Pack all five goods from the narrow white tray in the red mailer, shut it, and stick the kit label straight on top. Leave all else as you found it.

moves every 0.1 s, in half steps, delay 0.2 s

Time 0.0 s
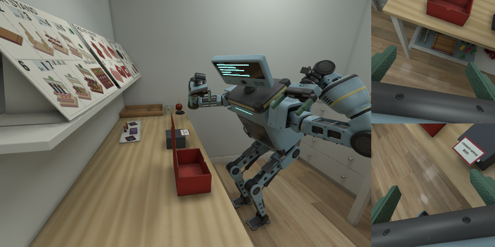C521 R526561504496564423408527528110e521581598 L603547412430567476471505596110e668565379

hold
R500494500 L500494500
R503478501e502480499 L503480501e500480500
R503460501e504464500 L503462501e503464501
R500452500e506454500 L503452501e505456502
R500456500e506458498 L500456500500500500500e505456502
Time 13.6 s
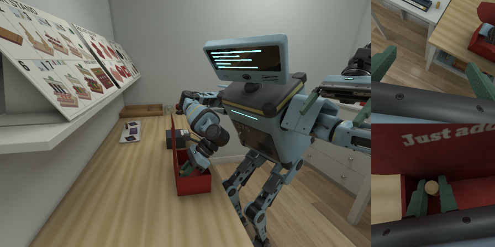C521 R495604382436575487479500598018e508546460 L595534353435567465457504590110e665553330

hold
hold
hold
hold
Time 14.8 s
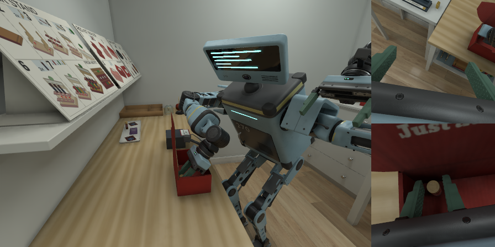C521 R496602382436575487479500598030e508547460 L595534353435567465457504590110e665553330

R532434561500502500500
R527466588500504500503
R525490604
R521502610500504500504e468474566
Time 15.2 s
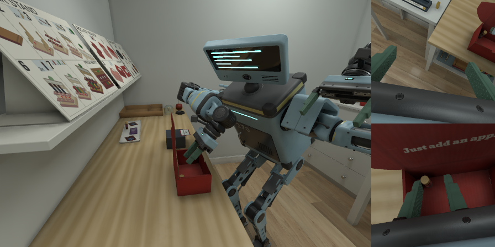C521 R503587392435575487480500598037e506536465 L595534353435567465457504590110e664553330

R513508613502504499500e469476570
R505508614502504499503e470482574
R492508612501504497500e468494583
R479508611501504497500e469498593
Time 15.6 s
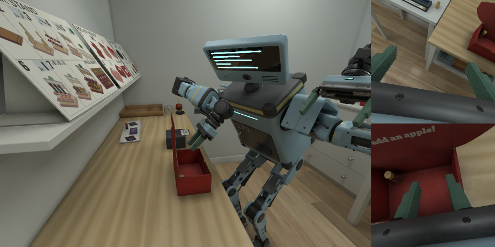C521 R507587416435575488482500598044e499531480 L595534353435567465457504590110e664553330

R461506605502504499500
R446506600502504499500
R433506594
R426504586e495512626
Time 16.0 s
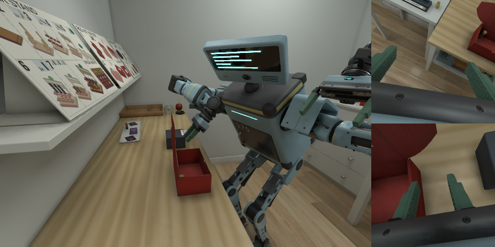C521 R501588439435575489484500599044e492530500 L595534353435567465457504590110e664553330

R420502582500502500500
R419502578
R419504578502502499500
R419502578e529526609
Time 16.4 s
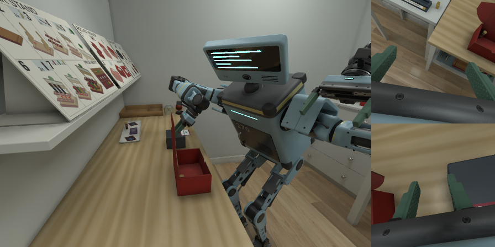C521 R485588457435575490485500599044e490533527 L595534353435567465457504590110e664553330

R419502578e536524600
R421500578500502500500e539526590
R419500578e540530581
R419502578e541530572
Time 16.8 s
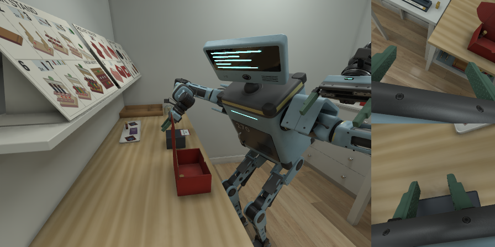C521 R468589474435576491486500599044e495539552 L595534353435567465457504590110e664553330

R419502578501502502500e538526560
R421502578e537520550
R421500578
R421502578500502500500
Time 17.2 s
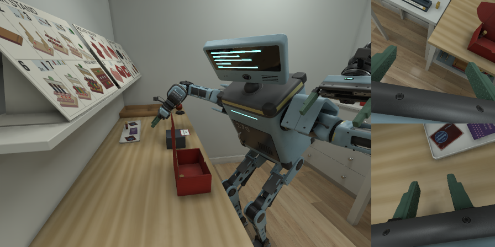C521 R450590490435576492487500599044e504545567 L595534353435567465457504590110e664553330

R419502578
R419502578
R421502578
R421500578500502500500
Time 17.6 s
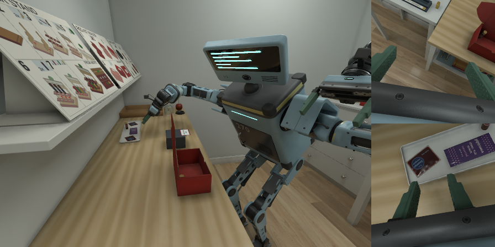C521 R432590507435576492488500599044e509549574 L595534353435567465457504590110e665553330

R421500578e496496495
R422502575e493494492
R421500573e485492484
R429504570
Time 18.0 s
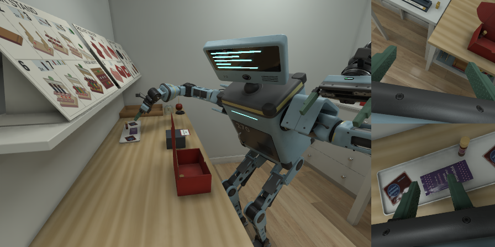C521 R415590524435576492489500599044e510551576 L595534353435567465457504590110e664553330

R445500553501502502500
R464500533
R482498515
hold
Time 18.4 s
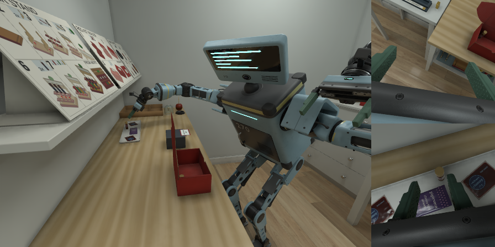C521 R401591537435575493490500599044e507550572 L595534353435567465457505590110e664553330

R500500500
hold
R497504499
R489524500
R479544502
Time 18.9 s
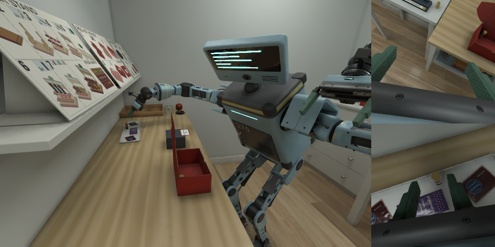C521 R399591538434575493490500599044e506550571 L595534353435567465457504590110e664553330

R475558501
R474556499
R478544500
R484530498
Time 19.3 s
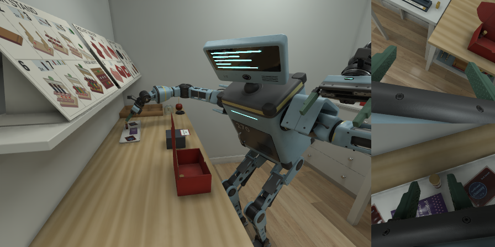C521 R396599539435575493490500599044e503551568 L595534353435567465457505590110e664553330

R491514499
hold
hold
R500500500500500500472
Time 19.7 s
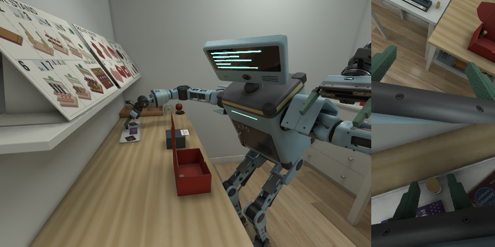C521 R392606538434575493490500599044e500553564 L595534353435567465457505590110e664553330

hold
hold
hold
hold
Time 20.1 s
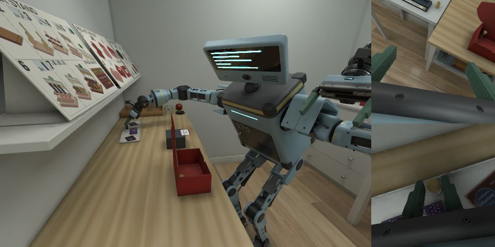C521 R392606538434575493490500599020e500553564 L595534353435567465457505590110e664553330

hold
R508472499
R518442495
R536428477
R556436457e529476530
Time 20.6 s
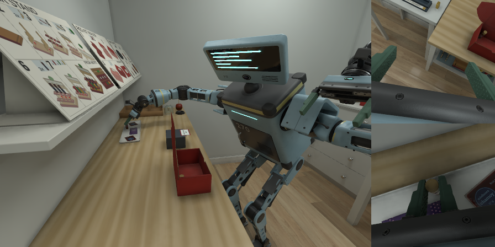C521 R392604538434575493490500599018e501553565 L595534353435567465457505590110e664553330

R571458440
R580480430500498500500
R583490427
R583490425
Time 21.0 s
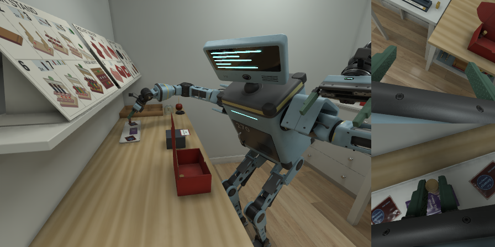C521 R404591530434575493490500599018e506549571 L595534353435567465457505590110e664553330

R583492425499498498500
R583494425
R581492426e495490493
R583492425e491480488
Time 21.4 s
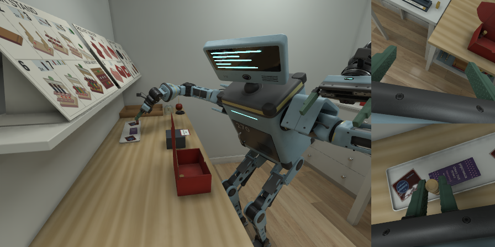C521 R422588515434575492488500599018e509550575 L595534353435567465457504590110e664553330

R583490425500498500500
R583490425
R583492425499498498500
R581492426
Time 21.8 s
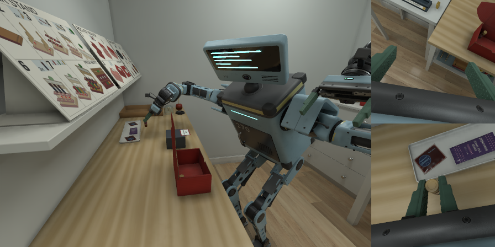C521 R440586499434575492488500599018e508547572 L595534353435567465457505590110e664553330

R581492426500498500500e469470452
R583490425e466462440
R583490425e464460430
R580490424499498498500e466460419
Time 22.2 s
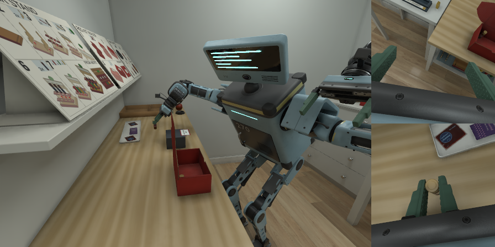C521 R458584483435575491486500599018e502542564 L595534353435567465457505590110e664553330

R577492421e468460407
R573492416500498500500e470462396
R564494411500496500500e477468385
R558496405e484470380
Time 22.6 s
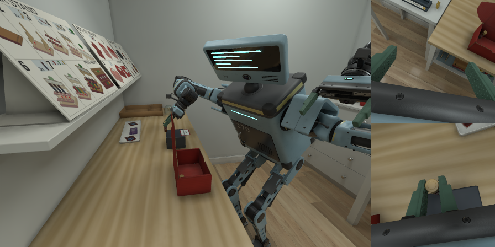C521 R475582467435575490486500599018e494533546 L595534353435567465457505590110e664553330

R547496398e491476377
R537500396500496500500e500484382
R527500393e506492388
R520502391500496500500e513496394
